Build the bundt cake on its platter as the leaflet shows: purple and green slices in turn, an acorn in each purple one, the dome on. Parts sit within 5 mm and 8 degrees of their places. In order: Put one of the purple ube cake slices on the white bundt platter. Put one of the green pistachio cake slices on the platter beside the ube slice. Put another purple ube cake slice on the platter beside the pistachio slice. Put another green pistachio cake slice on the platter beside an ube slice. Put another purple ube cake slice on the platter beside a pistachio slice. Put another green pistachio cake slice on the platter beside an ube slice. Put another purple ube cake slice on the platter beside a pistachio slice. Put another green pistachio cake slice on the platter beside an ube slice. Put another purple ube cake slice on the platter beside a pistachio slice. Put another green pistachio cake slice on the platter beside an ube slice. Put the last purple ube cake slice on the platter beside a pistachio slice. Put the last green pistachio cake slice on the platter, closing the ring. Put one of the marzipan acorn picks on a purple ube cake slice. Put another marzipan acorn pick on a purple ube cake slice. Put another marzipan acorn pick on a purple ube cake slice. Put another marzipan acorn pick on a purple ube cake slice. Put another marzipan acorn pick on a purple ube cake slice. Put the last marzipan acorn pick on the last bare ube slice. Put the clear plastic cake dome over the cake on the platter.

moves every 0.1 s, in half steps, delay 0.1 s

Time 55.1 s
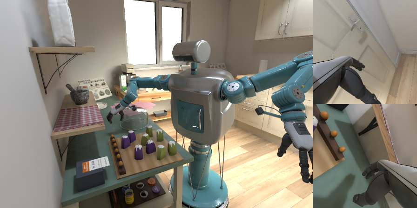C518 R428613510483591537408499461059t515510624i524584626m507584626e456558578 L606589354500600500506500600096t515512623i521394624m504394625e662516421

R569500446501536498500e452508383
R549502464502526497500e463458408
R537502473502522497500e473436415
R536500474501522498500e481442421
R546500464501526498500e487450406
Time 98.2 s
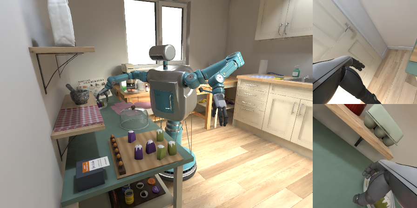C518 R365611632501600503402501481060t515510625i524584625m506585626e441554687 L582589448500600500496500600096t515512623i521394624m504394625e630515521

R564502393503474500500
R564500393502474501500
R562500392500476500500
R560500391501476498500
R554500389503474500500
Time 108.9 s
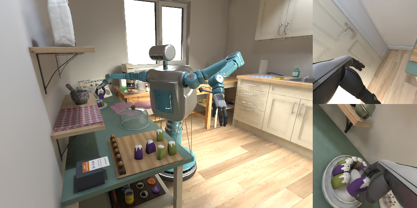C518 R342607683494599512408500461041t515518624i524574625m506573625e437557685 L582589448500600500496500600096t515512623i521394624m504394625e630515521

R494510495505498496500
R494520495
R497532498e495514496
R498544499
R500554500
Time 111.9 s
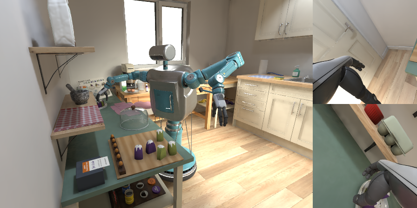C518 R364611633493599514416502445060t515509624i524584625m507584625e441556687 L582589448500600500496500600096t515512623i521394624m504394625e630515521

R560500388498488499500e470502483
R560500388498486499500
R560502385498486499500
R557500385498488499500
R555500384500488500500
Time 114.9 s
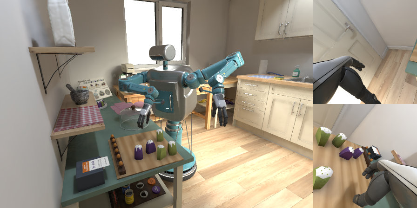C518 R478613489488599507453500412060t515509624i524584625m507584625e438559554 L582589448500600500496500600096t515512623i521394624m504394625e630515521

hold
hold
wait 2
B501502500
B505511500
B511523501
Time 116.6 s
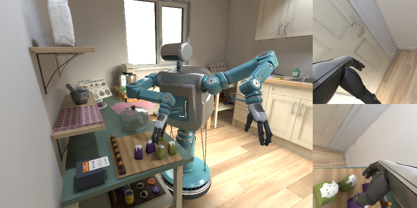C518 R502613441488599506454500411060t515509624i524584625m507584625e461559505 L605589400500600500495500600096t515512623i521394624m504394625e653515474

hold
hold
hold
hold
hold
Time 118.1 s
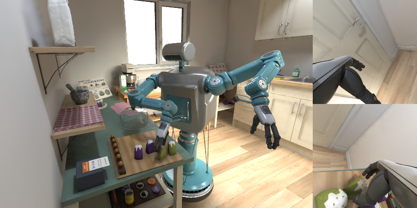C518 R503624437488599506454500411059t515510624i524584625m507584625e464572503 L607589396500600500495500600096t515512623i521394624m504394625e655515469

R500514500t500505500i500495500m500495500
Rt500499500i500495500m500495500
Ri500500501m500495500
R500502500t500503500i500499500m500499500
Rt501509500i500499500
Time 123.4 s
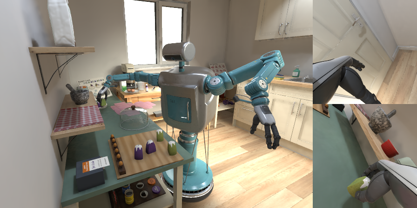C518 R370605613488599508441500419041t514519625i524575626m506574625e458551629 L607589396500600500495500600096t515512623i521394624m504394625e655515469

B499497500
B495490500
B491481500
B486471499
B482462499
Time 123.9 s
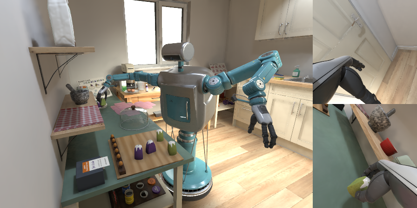C518 R368605617488599509441500419041t514519625i524575626m506574625e456551634 L606589400500600500495500600096t515512623i521394624m504394625e653515473

B479455499
B476449500
B474445500
B473443499
B472442499
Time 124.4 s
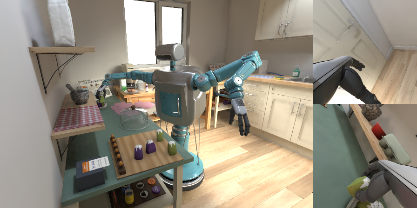C518 R356605644488599509441500420041t514519625i524575626m506574625e444551660 L593589426500600500496500600096t515512623i521394624m504394625e641515499

B473443499
B474446499
B476450499
B479456499
B483464500
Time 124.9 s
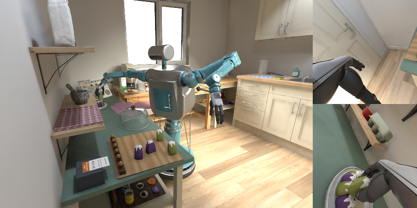C518 R343605676488599508440500420041t514519625i524575626m506574625e430551692 L579589457500600500496500600096t515512623i521394624m504394625e627515530

B487473500
B492482500
B496491500
hold
R501498498
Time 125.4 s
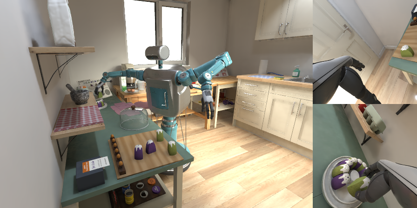C518 R336605690488599508440500420041t514519625i524575626m506574625e424551706 L572589471500600500496500600096t515512623i521394624m504394625e621515544

hold
hold
hold
hold
R496504499502502497500
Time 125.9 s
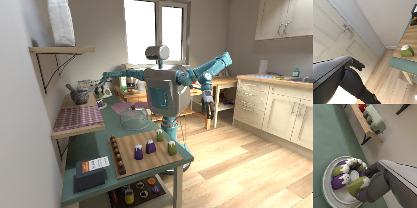C518 R337605690488599509440500420041t514519625i524575626m506574625e424551706 L572589471500600500496500600096t515512623i521394624m504394625e621515544

R493512500502504494500
R496522499501504496500
R499534502501502498500
R500548500
R500560497
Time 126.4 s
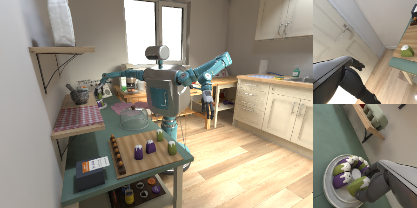C518 R336610690492599510438503421041t514519625i524575626m506574625e422551704 L572589471500600500496500600096t515512623i521394624m504394625e621515544

R500564497
R500560497
R501544496
R500528497t500508499i500496499m500497500
R500514500t500503500i500498500m500499500
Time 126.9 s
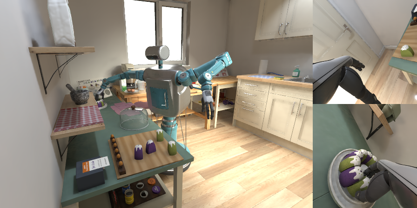C518 R336625689492599510439503421041t514519625i524575626m506574625e419555702 L572589471500600500496500600096t515512623i521394624m504394625e621515544

R500506500t500499500i500501500m500501500
Rt500499500i500502500m500501500
Rt500498500i500502500m500502500
Rt500498500i500503500m500503500
Rt501495500i500505500m500506500
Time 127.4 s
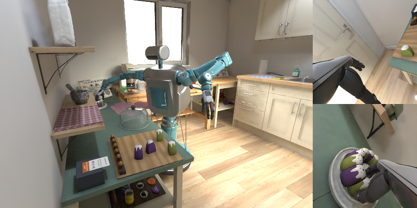C518 R336627689491599510438503421047t514516625i524577626m506577626e419555701 L572589471500600500496500600096t515512623i521394624m504394625e621515544

Rt501494500i500505500m500506500
Rt501497500m500503500
R501500498
hold
hold
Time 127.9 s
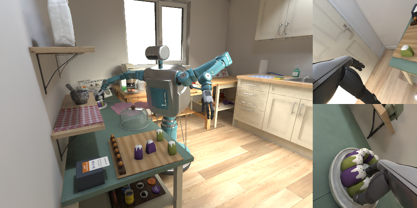C518 R336627689492599510439503421056t515511625i524582626m506582626e419555702 L572589471500600500496500600096t515512623i521394624m504394625e621515544

hold
R504472495t500498500i500502500m500503500
R508444486
R522428459498496499500
R536428430498494496500
R547444408496494495500
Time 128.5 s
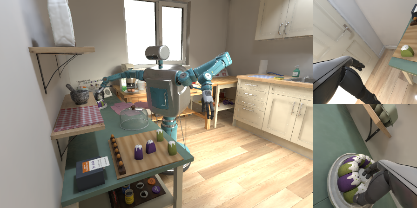C518 R338617685492599510439503420059t515510625i524584626m506584625e423552705 L572589471500600500496500600096t515512623i521394624m504394625e621515544

R555466394495492494500
R557484388495492494500
R558494387495492494500e502494501
R560500385494492495500
R557500385494492495500
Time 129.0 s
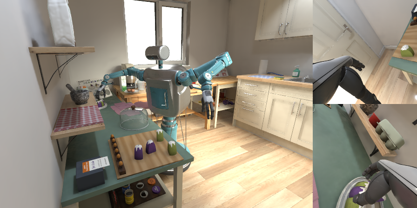C518 R353609657496600506445503417060t515510625i524584626m506584625e428546708 L572589471500600500496500600096t515512623i521394624m504394625e621515544

R557500385495492494500
R557500385495492494500
R557500385495492494500
R555500384495492494500
R555502384498492493500
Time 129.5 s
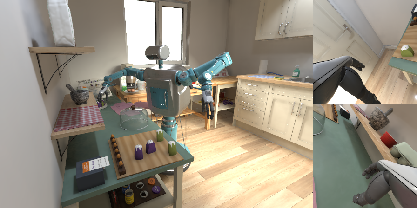C518 R370608623501600502452502412060t515510625i524584626m506584625e418546701 L572589471500600500496500600096t515512623i521394624m504394625e621515544

R555502384498492493500
R555500384495492494500
R554500386495492494500
R554500386496492495500
R555498384496492495500
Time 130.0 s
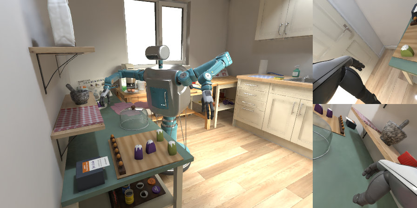C518 R383609595506600499458502409060t515510625i524584626m506584625e405551687 L572589471500600500496500600096t515512623i521394624m504394625e621515544

R555500384496492495500e449522403
R554500386496492495500
R554498386496492495500
R557500385496492495500
R557500385496492495500
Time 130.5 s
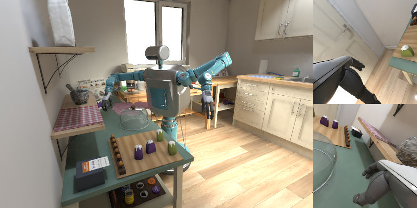C518 R398609563511599497465502406060t515510625i524584626m506584625e392557660 L572589471500600500496500600096t515512623i521394624m504394625e621515544

R555502384496494492500
R555500384495494494500e505512385
R554500386496492495500
R554500386496492495500
R554502386496492495500
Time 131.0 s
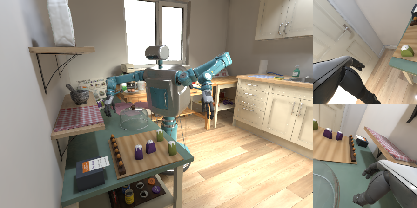C518 R415609529518598496473501404060t515510625i524584626m506584625e394562622 L572589471500600500496500600096t515512623i521394624m504394625e621515544

R553502387496492495500
R549502392496492495500e549502399
R539506412496494495500e545500421
R528510438
R512510469
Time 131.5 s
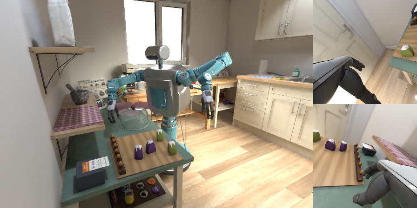C518 R428609504523597496479501402060t515510625i524584626m506584625e404563600 L572589471500600500496500600096t515512623i521394624m504394625e621515544

hold
hold
hold
hold
hold
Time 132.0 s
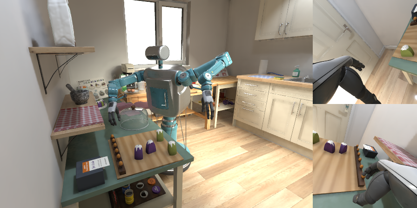C518 R430611500523597495479500402060t515510625i524584626m506584625e406564597 L572589471500600500496500600096t515512623i521394624m504394625e621515544

R500500500 B502503502
R500500500500498500500 B507512507
B514524514
B521536521
B526544526
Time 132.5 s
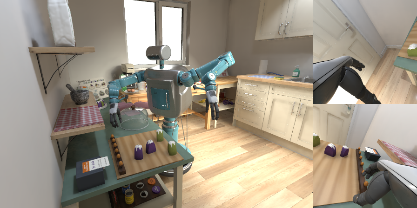C518 R436611489524597496483500402060t515510625i524584626m506584625e409564589 L580588465500600500493500600096t515512623i521394624m504394625e624515540

B528549528
B529550529
B527548528
B524543526
B520534521
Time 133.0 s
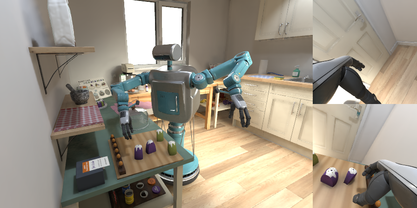C518 R463611450524597499494500400060t515510625i524584626m506584625e424564547 L608589441500600500482500598096t515512623i521394624m504394625e644515522

B514523514
B506511506
hold
hold
hold
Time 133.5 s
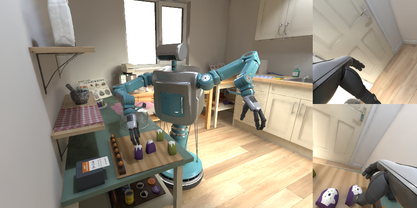C518 R472611439524597499497500400060t515510625i524584626m506584625e432564531 L618589436500600500479500598096t515512623i521394624m504394625e653515516

hold
hold
hold
hold
R503514500
R503530500
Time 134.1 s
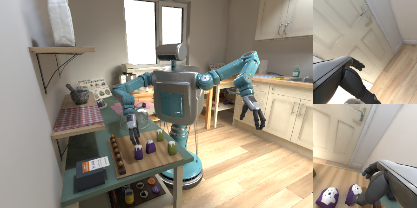C518 R472612439524597500497500400060t515510625i524584626m506584625e432565531 L618589435500600500479500598096t515512623i521394624m504394625e653515516

R503544500500498500500
R500554500
R500558500
R500554500t500502500i500498500m500497500
R500538500t500504500i500496500m500495500
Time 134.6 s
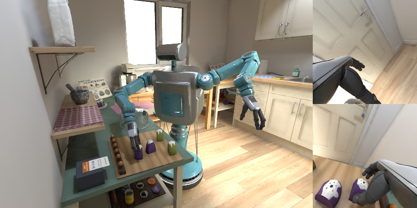C518 R472624439524597500498500400060t515510625i524584626m506584625e434571531 L618589435500600500479500598096t515512623i521394624m504394625e653515516

R500524500m500495500
R500512500t500504500i500496500m500495500
Rt500503500i500495500m500495500
Rt500499500i500495500m500495500
Ri500494500m501500500
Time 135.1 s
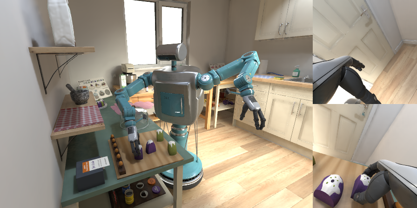C518 R472629439524597500498500400050t515513625i524578626m506578626e435574531 L618589435500600500479500598096t515512623i521394624m504394625e653515516

Rt500501499i500499499m500499499
Rt500507499i500499499m500498499
Rt501512499i500498499m500495499
Rt501512499i499496500m500495499
Rt501510499i499495500
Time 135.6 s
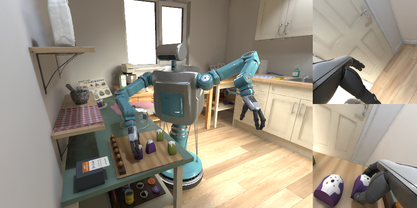C518 R472629439524597500498500400046t515515624i524576625m506577625e435574531 L618589435500600500479500598096t515512623i521394624m504394625e653515516

Rt500510499i499493500m500493499
Rt500510499i500493499
Rm500493499
hold
hold
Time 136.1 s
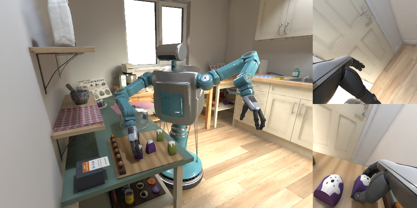C518 R472629439524597500498500400043t515515624i524573625m507574625e435574531 L618589435500600500479500598096t515512623i521394624m504394625e653515516

R499482502t501511499
R498462503500502500500
R494440508500504500500e480468507
R490428520500508500500e469458515
R477428538500516500500
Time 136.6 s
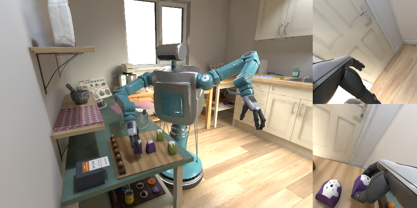C518 R471617441524597499495500400042t515517625i524573625m507574625e431568533 L618589435500600500479500598096t515512623i521394624m504394625e653515516

R467440552500524500500t501512498i499494499m500493498
R461458563501528498500
R459474569501530498500
R463488560500526500500
R471496546500520500500
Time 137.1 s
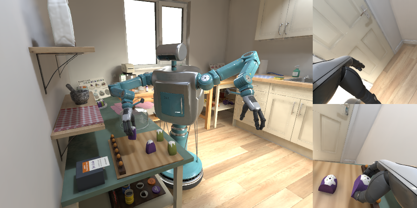C518 R462607456523597493472499404040t515517624i523572625m507573625e421564544 L618589435500600500479500598096t515512623i521394624m504394625e653515516

R485500524
R496500509503504500500
hold
hold
B499499500
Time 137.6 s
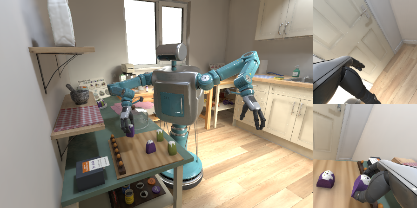C518 R459607460523597492466500406040t515518624i523572625m507573625e417564550 L618589435500600500479500598096t515512623i521394624m504394625e653515516

B495494500
R500500500 B486485500
B477475500
B469466500
B464460500
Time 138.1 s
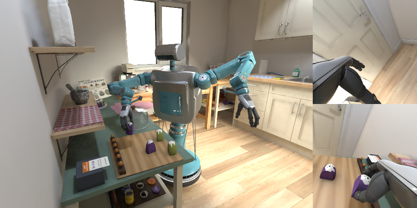C518 R456607470523597492466500406040t515518624i523572625m507573625e415564557 L615589446500600500479500598096t515512623i521394624m504394625e650515524

B461457500
B461458500
B464461500
B469466500
B476474500
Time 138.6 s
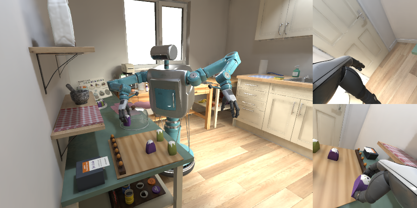C518 R446607503523597492466500406039t515518624i523572625m507573625e405564592 L605589478500600500479500598096t515512623i521394624m504394625e640515558

B485484500
B495494500
hold
hold
hold
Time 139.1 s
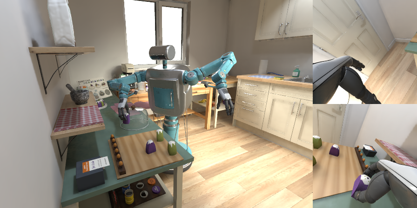C518 R445607508523597492466500406039t515518624i523572625m507573625e403564597 L603589483500600500479500598096t515512623i521394624m504394625e638515564

hold
hold
hold
R474498505500508500500
R446496513500518500500
R421498534500530500500
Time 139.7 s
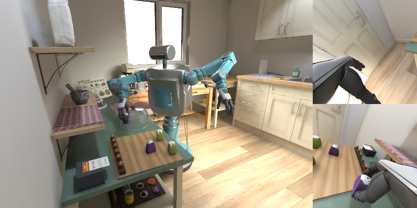C518 R443607508522597491464500407039t515518624i523572625m507573625e402564598 L603589483500600500479500598096t515512623i521394624m504394625e638515563

R407498556500540500500
R408498579500548500500e471492580
R417498593500552500500e474486583
R424500600500552500500
R429502604502552501500
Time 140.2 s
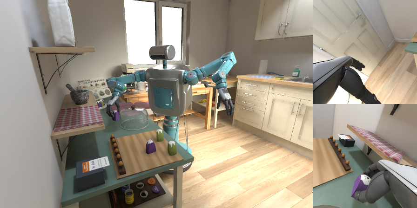C518 R418606527517597482428500430039t515518624i523572625m507573625e394562621 L603589483500600500479500598096t515512623i521394624m504394625e638515564

R432500606502550501500
R434500608502550501500t500510499i500495500
R435500609503548500500
R440500609501546498500
R441500611500546500500
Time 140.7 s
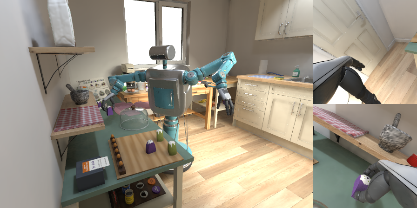C518 R401606552508597477406500466040t515518624i524572626m507572625e393560641 L603589483500600500479500598096t515512623i521394624m504394625e638515564

R443500612502544501500
R444500613503542500500
R446500614501542498500
R450500615500542500500
R455500616502542501500
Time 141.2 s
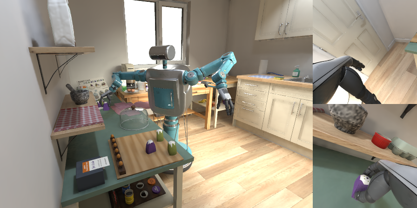C518 R385606583499597475400500506040t515517625i524572626m507572625e399552665 L603589483500600500479500598096t515512623i521394624m504394625e638515564

R456500617503540500500e548472573
R458500618503540500500
R460500619500540500500
R463500619500542500500
R461500618502542501500
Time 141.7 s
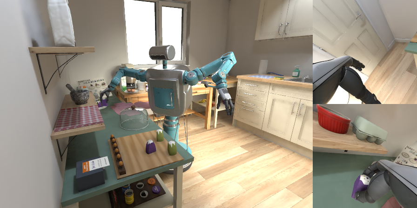C518 R372606618489597478411501546040t515517625i524572626m507572625e416542688 L603589483500600500479500598096t515512623i521394624m504394625e638515564

R459500616502542501500e546484536
R458500618500544500500e540490530
R458498618500546500500e534492525
R455498616502546501500e519494511
R452500613502548501500e510500507
